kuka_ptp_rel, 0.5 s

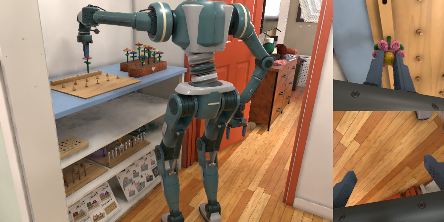R joints 1 48 -82 73 -164 26 -111, 106 -340 502, 0 0 -100, -1 100 0, 110. L joints 100 65 -106 68 -84 85 -74, 499 509 1002, 1 0 -100, -97 -24 -1, 17. Torso joints 434. Base. Camera -1227 674 1283, 87 -35 -36, -36 -93 1

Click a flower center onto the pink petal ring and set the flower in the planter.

R: PTP_REL {A1 0.08, A2 0.06, A3 -0.05, A4 0.18, A5 0.12, A6 0.21, A7 -0.05}
L: PTP_REL {A1 -1.11, A2 -0.20, A3 -0.06, A4 -0.39, A5 0.10, A6 -1.06, A7 -0.20}
L: GRIP(0.2)
